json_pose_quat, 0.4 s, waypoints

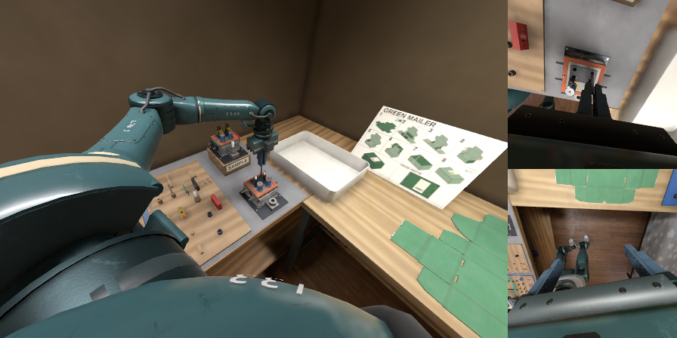R 367 -310 493, 0 0 -100, 0 -100 0, 110. L 520 344 155, 0 0 -100, 97 -26 0, 5. Base. Head 38 42. Camera 95 52 582, 58 46 -67, 62 -79 0
{"right": {"position": [0.367, -0.310, 0.493], "rotation": [0.000, 1.000, -0.001, 0.000], "gripper": 0.110}, "left": {"position": [0.520, 0.344, 0.155], "rotation": [0.001, -0.794, -0.608, 0.001], "gripper": 0.005}, "base": [0.000, 0.000, 0.000], "head": [0.664, 0.734]}

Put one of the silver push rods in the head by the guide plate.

{"left": {"position": [0.519, 0.345, 0.146], "rotation": [0.001, -0.794, -0.608, -0.004], "gripper": 0.000}, "head": [0.662, 0.733]}
